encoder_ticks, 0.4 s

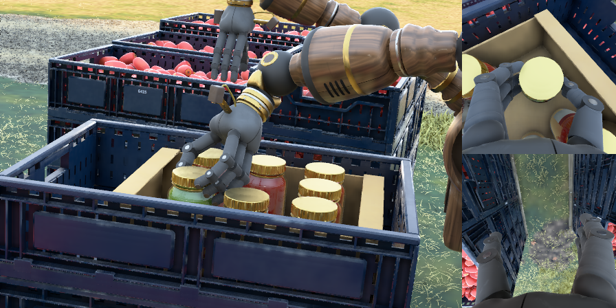R joints 114 -20 3 9 -115 -68, 668 1 1021, 0 0 -100, 0 100 0, 126, tips 0 -75 145, 23 74 147, 0 74 147, -23 74 147. L joints -5 128 110 -103 69 2, 529 597 942, 34 63 -70, 86 -50 -2, 58, tips 0 41 145, 23 -32 147, 0 -35 147, -23 -37 147. Torso joints 461. Camera 143 1690 1324, 28 -92 -28, -95 -31 8
3345,1822,2078,2148,738,1274,126,0,-75,145,23,74,147,0,74,147,-23,74,147,1985,3507,3297,871,2833,2074,58,0,41,145,23,-32,147,0,-35,147,-23,-37,147,461

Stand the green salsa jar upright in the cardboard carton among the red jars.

3343,1823,2082,2147,737,1275,126,0,-75,145,23,74,147,0,74,147,-23,74,147,1982,3510,3295,874,2828,2074,70,0,49,145,23,-41,147,0,-43,147,-23,-44,147,461
